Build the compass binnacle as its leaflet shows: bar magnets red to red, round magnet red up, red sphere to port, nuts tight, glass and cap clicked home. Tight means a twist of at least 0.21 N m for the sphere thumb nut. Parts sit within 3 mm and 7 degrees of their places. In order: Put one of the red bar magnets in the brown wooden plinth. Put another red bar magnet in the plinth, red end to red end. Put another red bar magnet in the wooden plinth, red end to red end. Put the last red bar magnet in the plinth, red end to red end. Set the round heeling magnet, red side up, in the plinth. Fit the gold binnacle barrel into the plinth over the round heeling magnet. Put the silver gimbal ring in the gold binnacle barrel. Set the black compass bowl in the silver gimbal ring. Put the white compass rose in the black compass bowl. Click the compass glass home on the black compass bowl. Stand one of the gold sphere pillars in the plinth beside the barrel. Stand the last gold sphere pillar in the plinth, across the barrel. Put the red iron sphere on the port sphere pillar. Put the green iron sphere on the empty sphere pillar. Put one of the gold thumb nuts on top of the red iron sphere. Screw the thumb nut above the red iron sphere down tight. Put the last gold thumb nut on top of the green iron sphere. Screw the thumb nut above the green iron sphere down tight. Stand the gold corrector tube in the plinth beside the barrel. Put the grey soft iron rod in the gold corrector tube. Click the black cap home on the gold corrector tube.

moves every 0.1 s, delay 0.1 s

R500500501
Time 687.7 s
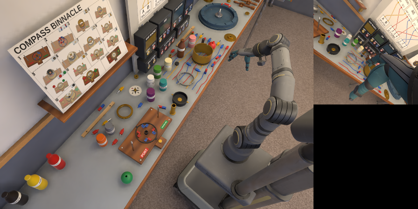C558 R606691435500600500425500567081t513490603i518589604m503590605e608652344

R499497501
R499490501e500491500
R499481501e500482500
R500473501e500475500
R500469500e500473500
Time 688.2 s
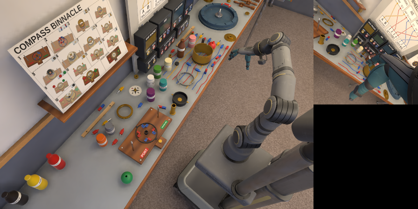C558 R605688435500600500425500567081t513490603i518589604m503590605e608650344

R500470500e500473500
R499476500e500473500
R499486501e500479500
hold
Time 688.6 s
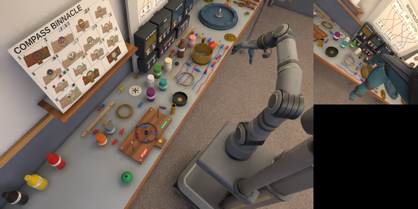C558 R606679435500600500425500567081t513490603i518589604m503590605e608641344

R500498501
hold
hold
hold
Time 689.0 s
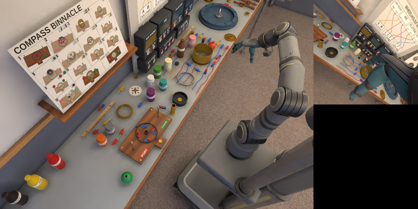C558 R606677435500600500425500567081t513490603i518589604m503590605e608638344

hold
Ri499500500m500494500
Ri497500500m500472495
Ri496500500m501453477
Ri496500500m502456463
Rm502475466
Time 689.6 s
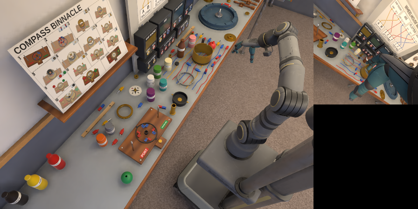C558 R606677435500600500425500567073t513490603i515589604m503562600e608638344

hold
Rm500498493
Rm500499495
B501500500
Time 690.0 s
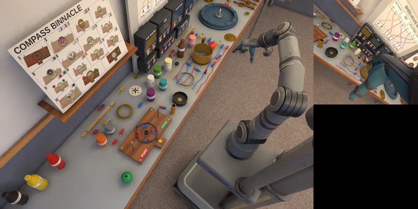C558 R606677435500600500425500567060t513489603i513588604m505537566e608638344

B508499504
B522497511
B537495519
B548494525
